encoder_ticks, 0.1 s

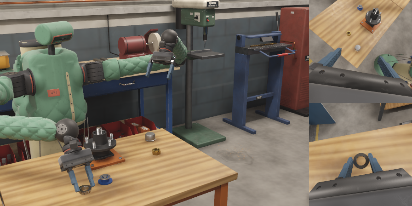R joints 90 42 -90 87 -119 64 52, 1017 -256 881, 62 -1 -79, -1 -100 0, 46. L joints 104 71 -78 116 -64 76 -18, 667 314 1124, 24 -53 -81, -92 -40 -1, 110. Torso joints 501. Base. Camera 2041 -668 1515, -78 55 -30, 58 82 -2
3072,2528,1027,3033,691,2777,2639,46,3236,2860,1166,3367,1323,2918,1843,110,501,0,0,2048

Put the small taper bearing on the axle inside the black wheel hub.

3099,2541,1026,3100,702,2808,2660,41,3236,2859,1166,3366,1323,2919,1843,110,500,0,0,2048
